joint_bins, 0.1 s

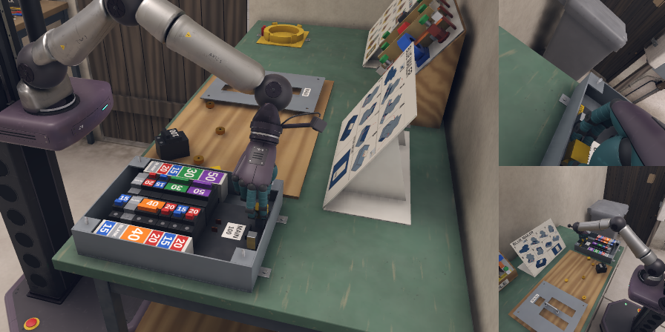R joints 9 57 1 57 -42 68 102, 678 -202 64, 0 0 -100, -6 -100 0, 19, tips 14 28 124, 25 61 126, 5 63 125, -10 43 56, -22 42 51. Torso joints 670. Base. Camera 844 -919 672, -21 80 -56, 96 26 1

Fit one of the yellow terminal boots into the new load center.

128 128 128 129 128 127 129 11 128 128 128 128 128 128 128 128 128 128 128 128 128 128 128 128 128 128 128
